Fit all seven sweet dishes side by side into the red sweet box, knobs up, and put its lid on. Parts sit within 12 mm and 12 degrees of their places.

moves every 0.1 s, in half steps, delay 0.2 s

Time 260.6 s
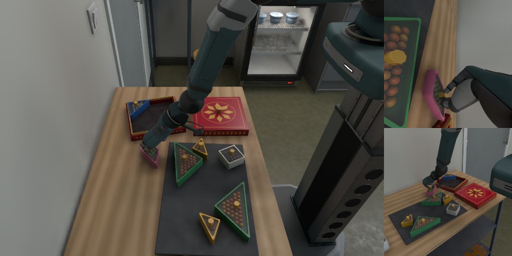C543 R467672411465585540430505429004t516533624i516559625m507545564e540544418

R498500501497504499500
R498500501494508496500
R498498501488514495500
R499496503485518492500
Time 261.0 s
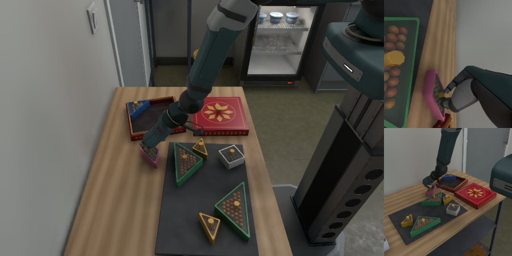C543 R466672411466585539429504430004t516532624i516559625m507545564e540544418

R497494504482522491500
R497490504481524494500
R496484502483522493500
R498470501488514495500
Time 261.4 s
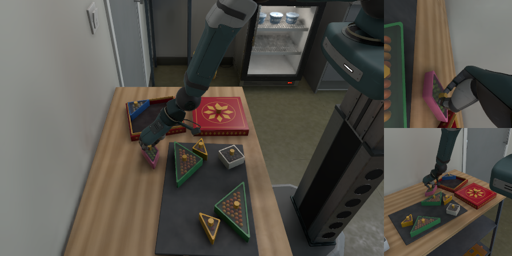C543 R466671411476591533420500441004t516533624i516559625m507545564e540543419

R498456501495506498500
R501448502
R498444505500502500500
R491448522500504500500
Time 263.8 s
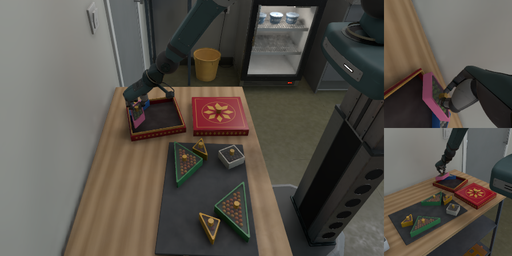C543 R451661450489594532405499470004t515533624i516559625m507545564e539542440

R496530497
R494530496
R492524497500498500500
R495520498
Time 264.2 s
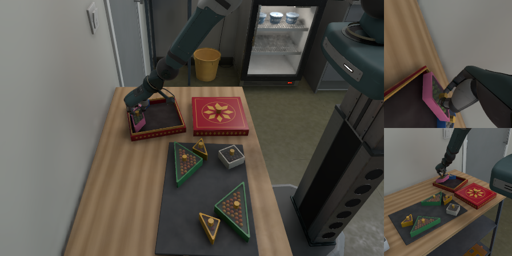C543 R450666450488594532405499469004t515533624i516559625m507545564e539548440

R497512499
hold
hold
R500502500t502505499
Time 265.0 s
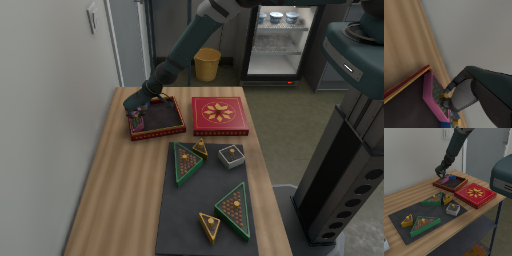C543 R449671450488594532405499468005t515532624i516559625m507545564e539553440

Rt499500500i500499500
Rt500498500i500502500
Rt500496500i499504500
Rt500494500i499508500m500500502
Rm500499505
Rt500498500i500504500m500500504
Rm500499506
R502494499m500499505
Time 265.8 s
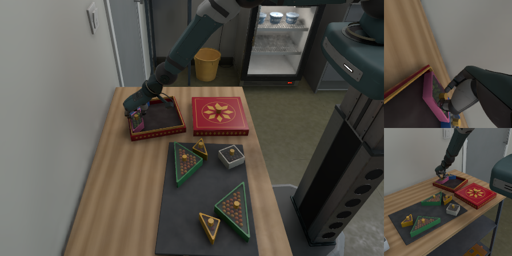C543 R449671450488594532405499468014t515527624i515566625m507545567e539553440

R502486499
R506472490498502501500m500500502
R515462477494504505500
R531460455490504512500
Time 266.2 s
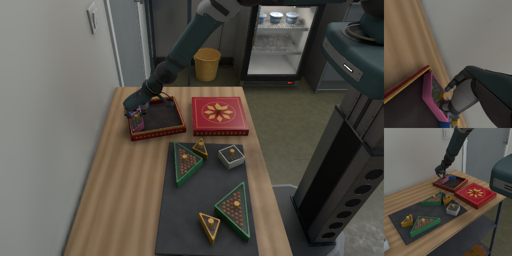C543 R449670450488594532405499468014t515526624i515567625m507543572e539552439

R546468432487504514500
R554476416485502514500
R557482410485500514500
R559486409483498515500
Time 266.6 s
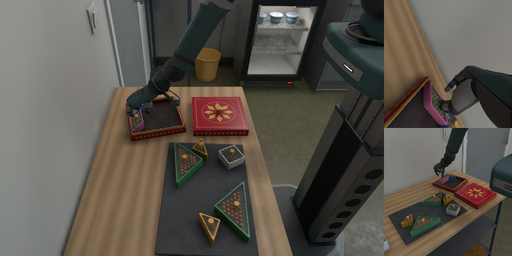C543 R455662440482595527405490471014t515526624i515567625m507543574e539540436

R559490409482498514500
R559494409481498512500
R558496407481496507500
R558498407484494504500
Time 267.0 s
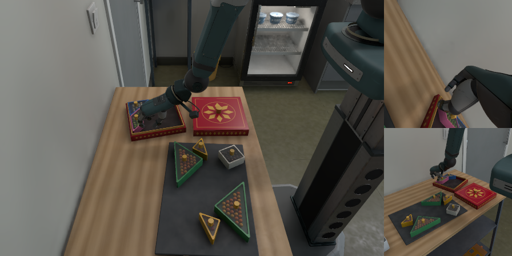C543 R467658421471595515407476473014t515526624i515567625m507543574e541533426

R556496408484492499500
R556498407484492495500
R556500407485492492500
R556500407486490489500
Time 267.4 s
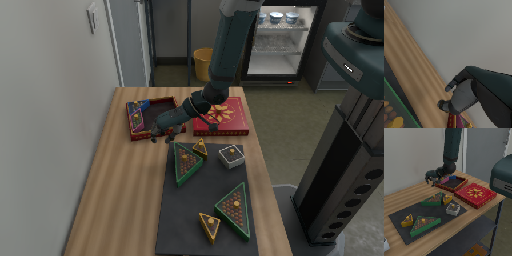C543 R479657402468595502409469473014t515526624i515567625m507543574e543530416

R555500405489490488500
R555502405490490485500
R555504405491492482500
R555506405493492481500
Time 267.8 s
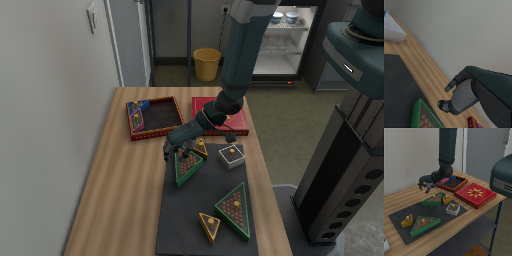C543 R491657382475596491409473469014t515526624i515567625m507543574e546528405

R553508406494492480500
R553510406496492479500
R552512408496492479500
R546514418497494481500
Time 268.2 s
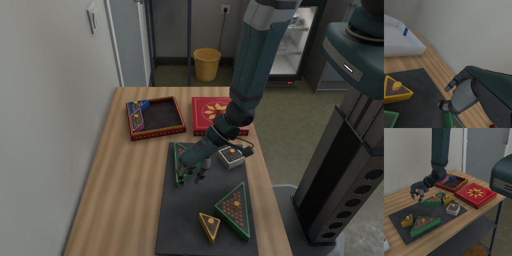C543 R503659362489598484408484465014t515526624i515567625m507543574e552526393

R538516433499494485500
R528518454499496489500
R517516471500496496500
R508512485
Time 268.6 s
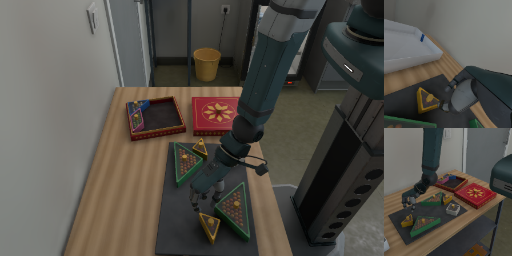C543 R513662345502598483408495460014t515526624i515567625m507543574e557528384

hold
R502502499
hold
hold
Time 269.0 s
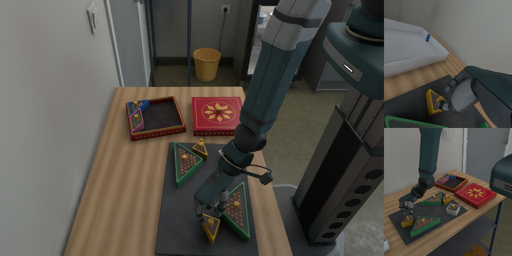C543 R515665341505598483409497459014t515526624i515567625m507543574e558530381

hold
R501506502
R501514502
R500520500
R500522500t500505500i500494500
R500518500t500502500i500497500
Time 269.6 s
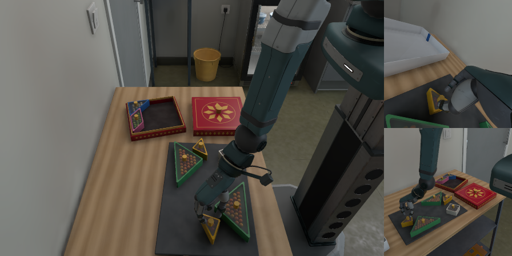C543 R516666342505598483409497459014t515526624i515567625m507543574e558531381

R500512500t500505499i500495499m500500499
Rt500503500i501495500m500500501
Ri500496500
Rt500502501i500497501
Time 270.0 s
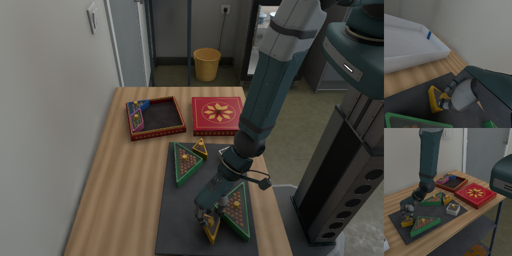C543 R516670341505598483409497459009t515530624i515563625m507543574e557535381

Rt500503500
Rt500499500i500499500
Rt500503499i501495498m500500499
Rt500506498i501492497m500500497
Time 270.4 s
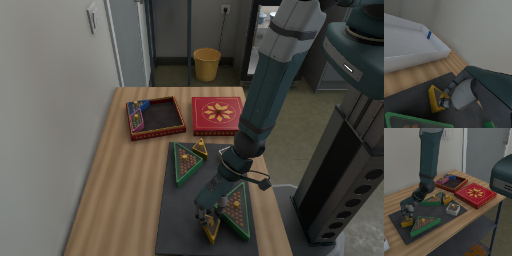C543 R516670341505598483409497459005t515532624i515560626m507543575e557535381

R500500500503498501500i501494498
R500500500505494502500t501507498m500500497
R500500500509488504500m500500497
R499500503513484507500m500500497
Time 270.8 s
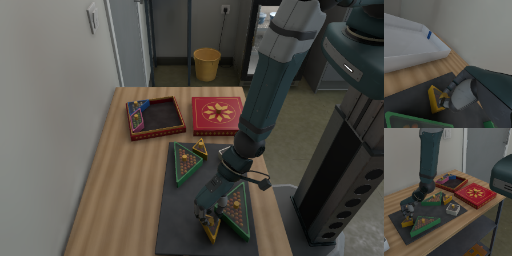C543 R516670341505598483409497459004t515532624i516558625m507544573e557535381

R499498503515478508500m500500497
R497498504517472511500
R498500501518470513500t500506499m500500497
R499500503518470513500
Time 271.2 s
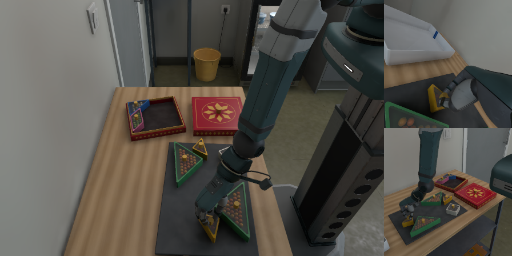C543 R515670342503599490414497450003t516533624i516558625m507544569e557534380

R499500503517470516500
R499500503515470517500i501494498m500501498
R499502503515472517500
R497502504515472517500
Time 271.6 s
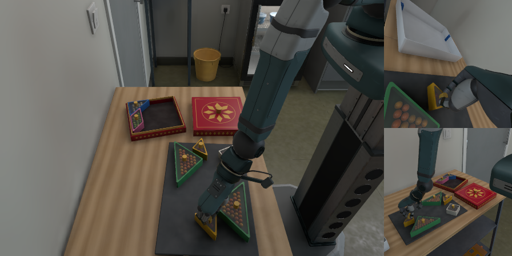C543 R514670343491600505429497430004t516533624i516558625m507544566e558534380

R497502504516472519500
R499502503514472520500
R498500501514472520500
R498502501514472520500
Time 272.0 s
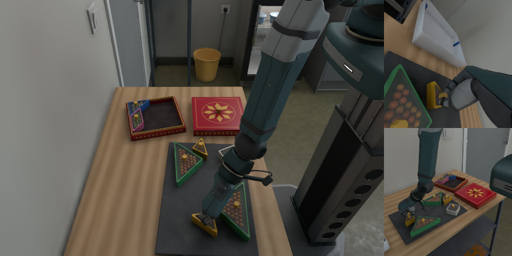C543 R513670344477596513446498416004t516533624i516558625m507545564e558535379

R498502501514472520500
R499502503514474520500
R497502504514476518500
R499502503510480515500
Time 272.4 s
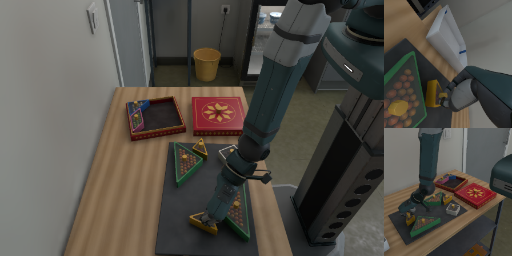C543 R512670344460590516464501407004t516532624i516558625m507545564e559536378

R498502501507486510500
R498500501505492506500
hold
R501500502
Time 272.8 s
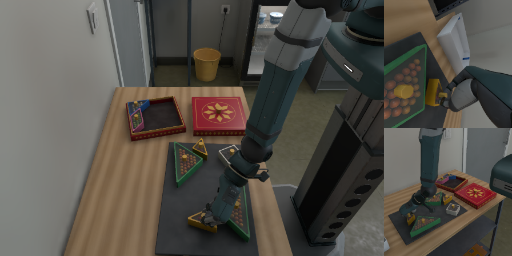C543 R512670344448584517478505403004t516532624i516558625m507545564e559537378

hold
hold
hold
R500500500499502498500
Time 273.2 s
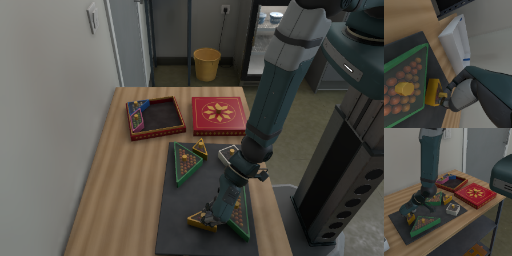C543 R512670345447583517479506402004t516532624i516558625m507545564e559537378

R498500501496504497500
R498500501495510494500
R498498501493514490500
R496496500490518485500
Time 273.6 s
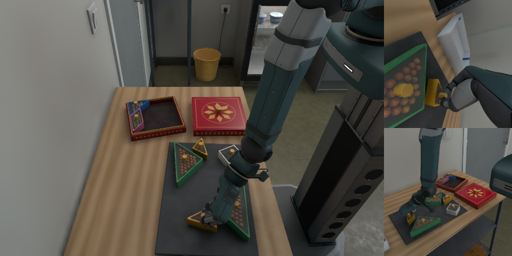C543 R512670345448584517477505403004t516532624i516558625m507545564e559537378

R496492500489522483500
R496488500487522484500
R496480502489520488500
R498466501494512492500
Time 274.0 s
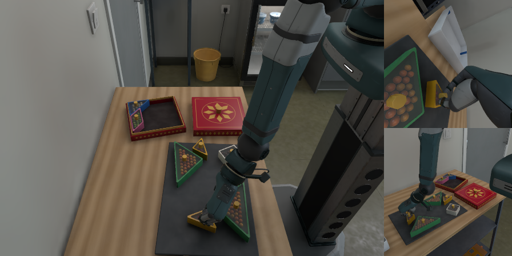C543 R511669345460590517464501407004t515532624i516558625m507545564e558535379

R499450503
R494446514500504500500
R485452532500506500500
R472464559500512500500
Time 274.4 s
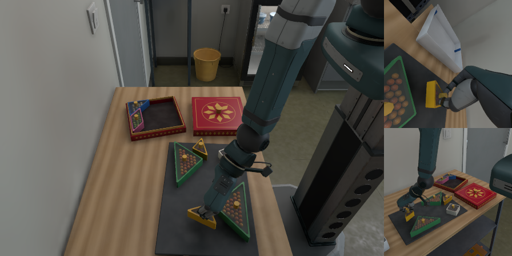C543 R511661345466593516457499410004t515532624i516558625m507545564e559529380

R460474581500518500500
R454480595500522500500
R453486601502522499500
R451490601502522499500
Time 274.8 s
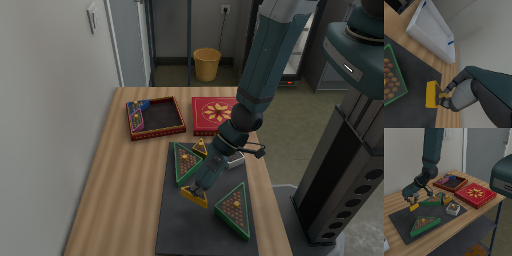C543 R505654358468593519447499415004t515532624i516558625m507545564e558521388

R450492604500524500500
R450494604500524500500
R450496604501522502500
R452496603501522502500t501507498i501495499
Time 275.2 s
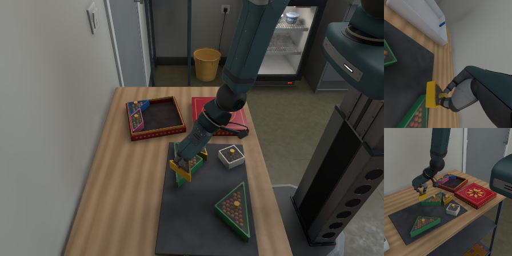C543 R495652379472593524434499425004t515532624i516558625m507545564e552518400

R452496603500522500500
R452498603500522500500
R453500605500522500500
R453500605500520500500
